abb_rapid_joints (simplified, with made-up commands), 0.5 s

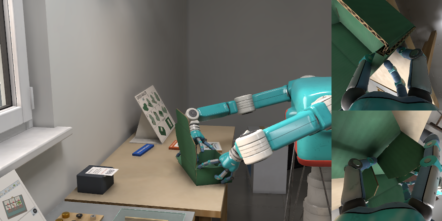R joints 70 25 -60 48 112 -79 -88, 538 -60 796, -28 62 -74, -30 67 68, 91, tips 0 -37 123, 91 0 113, 0 68 123, -100 0 105. L joints 64 54 -83 129 26 -72 112, 439 150 785, 59 -18 -79, -80 -25 -55, 104, tips 0 37 125, 17 0 126, 0 -81 119, 0 0 115. Torso joints 368. Base. Camera 280 1746 1410, 22 -95 -21, -98 -22 -1
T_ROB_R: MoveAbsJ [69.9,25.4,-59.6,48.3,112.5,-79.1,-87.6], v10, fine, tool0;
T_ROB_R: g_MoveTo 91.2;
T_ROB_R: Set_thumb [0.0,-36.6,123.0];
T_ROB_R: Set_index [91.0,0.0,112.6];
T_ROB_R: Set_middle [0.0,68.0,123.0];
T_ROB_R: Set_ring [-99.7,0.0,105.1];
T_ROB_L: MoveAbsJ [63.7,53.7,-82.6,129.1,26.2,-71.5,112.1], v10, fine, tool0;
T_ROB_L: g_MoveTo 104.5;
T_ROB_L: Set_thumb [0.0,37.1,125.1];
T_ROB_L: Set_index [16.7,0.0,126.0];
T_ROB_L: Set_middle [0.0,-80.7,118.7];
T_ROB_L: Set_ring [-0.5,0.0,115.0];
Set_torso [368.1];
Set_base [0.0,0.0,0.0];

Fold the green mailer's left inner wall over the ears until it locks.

T_ROB_R: MoveAbsJ [70.6,24.4,-59.6,46.5,112.6,-79.9,-88.6], v20, fine, tool0;
T_ROB_R: g_MoveTo 91.0;
T_ROB_R: Set_index [86.1,0.0,116.5];
T_ROB_R: Set_middle [0.0,68.4,123.3];
T_ROB_R: Set_ring [-99.4,0.0,105.4];
T_ROB_L: MoveAbsJ [63.4,53.9,-82.8,127.9,28.5,-69.5,111.4], v20, fine, tool0;
T_ROB_L: g_MoveTo 89.2;
T_ROB_L: Set_thumb [0.0,36.7,124.8];
T_ROB_L: Set_index [4.4,-1.0,120.3];
T_ROB_L: Set_middle [0.0,-56.6,127.4];
T_ROB_L: Set_ring [8.2,-1.0,107.9];
